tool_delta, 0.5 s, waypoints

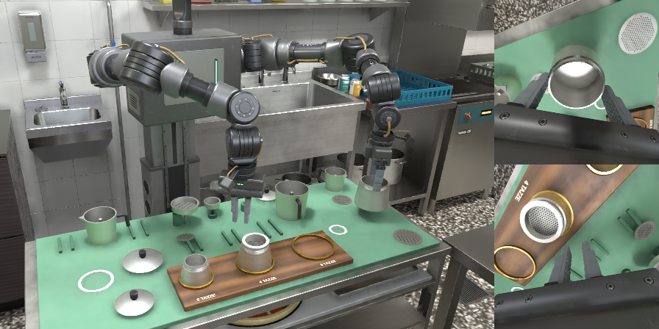R 0 593 975, 0 100 0, -98 0 18, 19. L 404 591 1204, -1 100 0, -12 0 -99, 83. Base. Camera 727, 1 41 91, 100 -3 0

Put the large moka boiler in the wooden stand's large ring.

R316579511500500480550 L388648487500501510487 B500500500
